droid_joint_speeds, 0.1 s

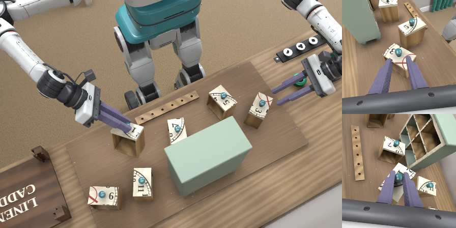R joints 47 93 -49 112 -59 50 -70, 464 -328 198, 46 55 -69, 89 -32 33, 20. L joints 71 28 -46 41 -79 102 -89, 577 179 155, -16 -72 -67, -98 21 1, 35. Torso joints 355. Base. Camera 888 -368 1147, -38 18 -91, 44 90 -1

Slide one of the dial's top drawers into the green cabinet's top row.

[0.00, 0.12, -0.05, 0.45, -0.11, -0.49, -0.75, 1.00, 0.00, 0.01, 0.00, 0.01, 0.00, 0.00, 0.00, 0.73, 0.000, 0.000, 0.000, 0.00]
